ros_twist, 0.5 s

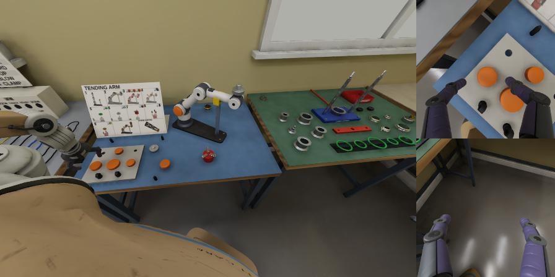R 443 -539 122, 49 -43 -76, -64 -77 2, 126, tips 0 -74 146, 0 74 147. L 151 705 59, 7 33 -94, 98 -19 0, 73, tips 0 45 146, 0 -44 146. Base. Head 28 47. Camera 90 39 610, 60 32 -73, 47 -88 0

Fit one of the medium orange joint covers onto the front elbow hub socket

right_twist: {linear: {x: 0.000, y: 0.000, z: 0.000}, angular: {x: 0.00, y: 0.00, z: 0.00}}
right_gripper: {position: 0.126}
right_thumb: {thumb_x: 0.000, thumb_y: 0.000, thumb_z: 0.000}
right_index: {index_x: 0.000, index_y: 0.000, index_z: 0.000}
left_twist: {linear: {x: 0.003, y: 0.006, z: -0.041}, angular: {x: 0.00, y: 0.00, z: 0.00}}
left_gripper: {position: 0.060}
left_thumb: {thumb_x: 0.000, thumb_y: -0.011, thumb_z: 0.000}
left_index: {index_x: 0.000, index_y: 0.015, index_z: 0.000}
cmd_vel: {linear: {x: 0.000, y: 0.000}, angular: {z: 0.000}}
head: {pan: 0.00, tilt: 0.00}
